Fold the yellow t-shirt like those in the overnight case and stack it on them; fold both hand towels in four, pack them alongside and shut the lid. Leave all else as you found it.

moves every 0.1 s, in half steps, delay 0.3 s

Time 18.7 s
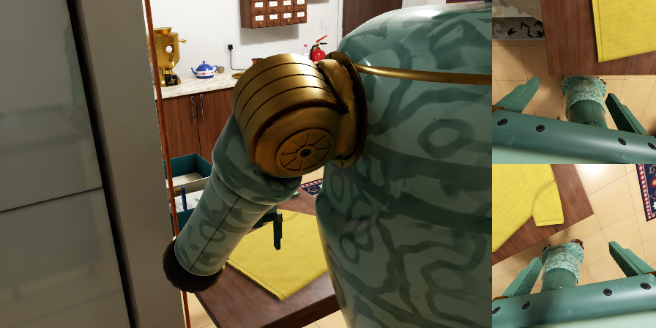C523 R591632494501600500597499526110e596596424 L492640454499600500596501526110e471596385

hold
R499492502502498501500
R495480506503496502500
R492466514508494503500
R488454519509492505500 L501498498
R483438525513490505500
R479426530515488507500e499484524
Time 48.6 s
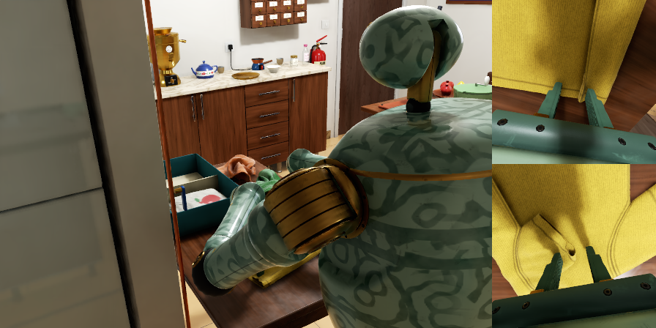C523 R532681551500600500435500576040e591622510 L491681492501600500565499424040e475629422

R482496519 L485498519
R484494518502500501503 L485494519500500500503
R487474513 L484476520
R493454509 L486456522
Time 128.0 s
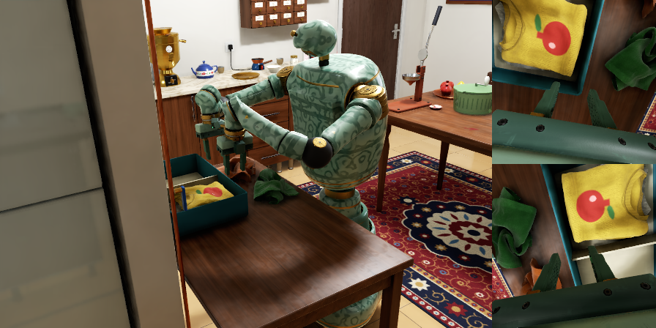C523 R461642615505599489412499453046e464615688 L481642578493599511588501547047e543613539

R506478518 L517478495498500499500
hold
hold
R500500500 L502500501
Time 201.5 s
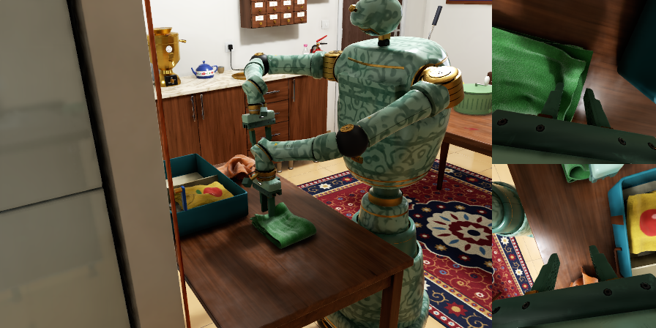C523 R503638615507599486411500454050e507576694 L505678566500600499450501587034e566605533

L494474518506500505500
L498450506502500501503
L500438500
L502442497
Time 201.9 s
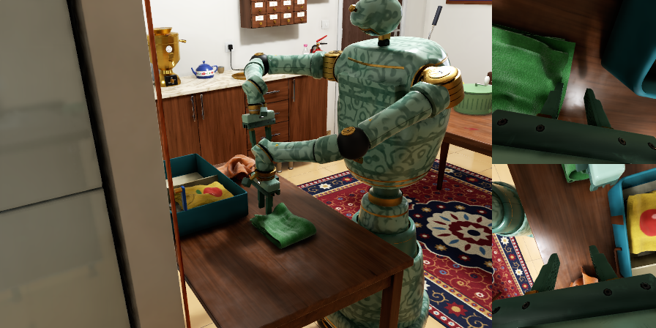C523 R503638615507599486411500454050e507576694 L503678572495600508450490586037e566606532

L509456489
L515470481
L523472467498500499500
L530464455497500498504e514470450
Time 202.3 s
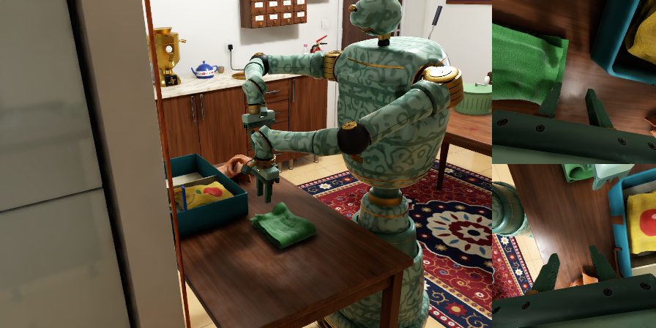C523 R503638615507599486411500454050e507576694 L503665572495599509450490586040e566600528

L539452444495500496500
L547446437495500496500
L554452428495500496500
L558462426495500496500
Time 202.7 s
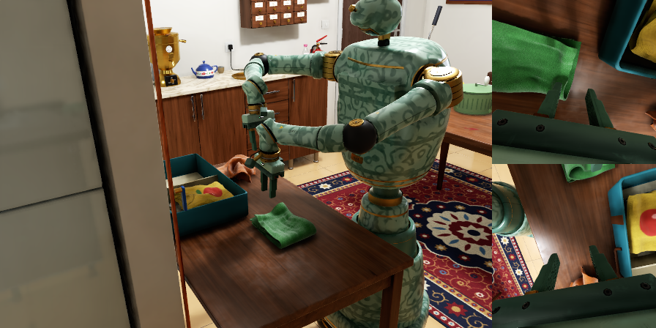C523 R503638615507599486411500454050e507576694 L508658564495600507450492586044e569594516

L561470426
L564474425498502496503
L564476425498502496500
L563474423497500498504
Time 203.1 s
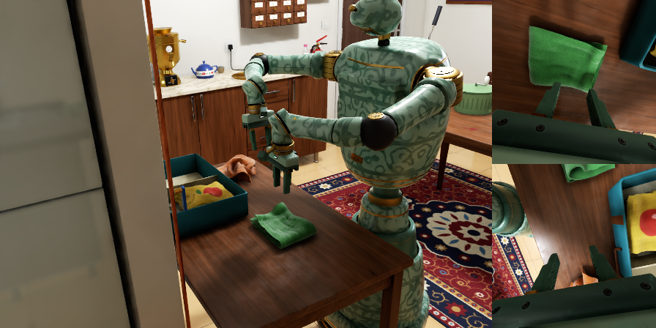C523 R503638615507599486411500454050e507576694 L520648549497600504450495586044e580587501

L562476424
L565476424497500498500
L565476424
L564476425498500496500
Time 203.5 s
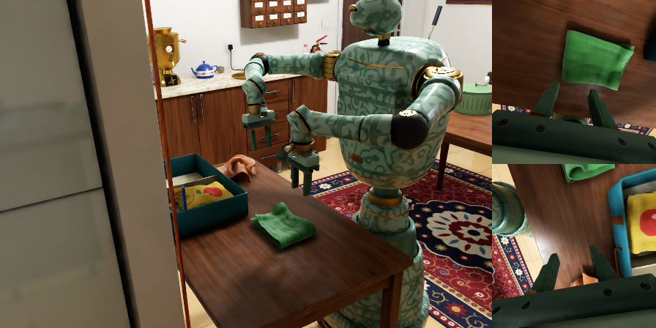C523 R503638615507599486411500454050e507576694 L533643533498600502450497587048e595583488

L556480432
L545484446497500498500
L535488459
L524490473
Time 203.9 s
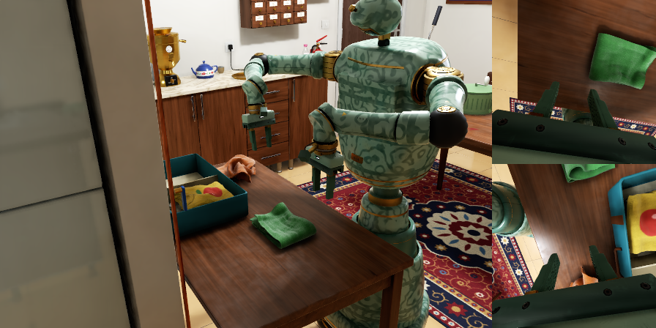C523 R504638615507599486411500454050e507576694 L547638516499600501450498587048e612579480

L513494487
L504498495
hold
hold
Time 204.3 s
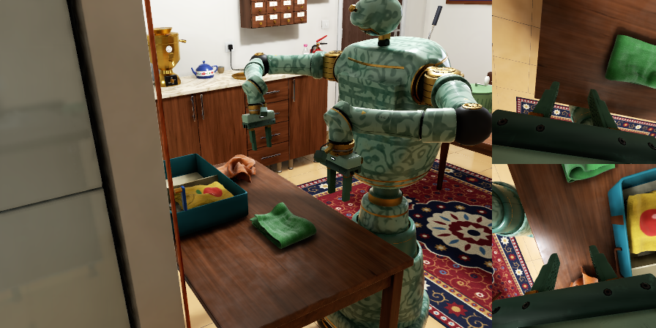C523 R504638615507599486411500454050e507576694 L553635508499600500450500587048e619578478

hold
hold
R503500492500504500500 L501498498500504500500
R507502485500508500500 L502498497500508503503
R509504476500512503500 L504498495501510506500
